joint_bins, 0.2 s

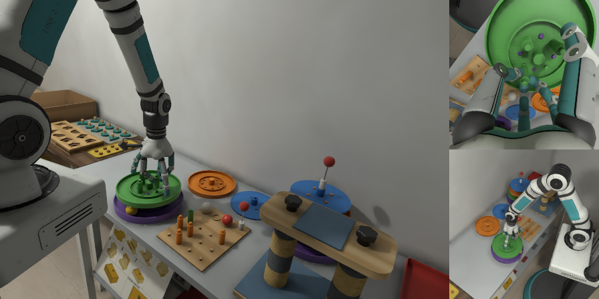R joints 0 26 126 0 27 18, 474 -2 119, 0 0 -100, 95 -32 0, 11, tips 0 -14 145, 89 -29 145, 8 11 145, -8 11 146, -90 -29 145. Torso joints 746. Base. Camera -172 -459 583, 86 31 -40, 37 -92 9

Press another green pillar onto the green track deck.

128 128 128 128 128 128 0 128 128 128 128 128 128 128 128 128 128 128 128 128 128 128 128 128 128 128
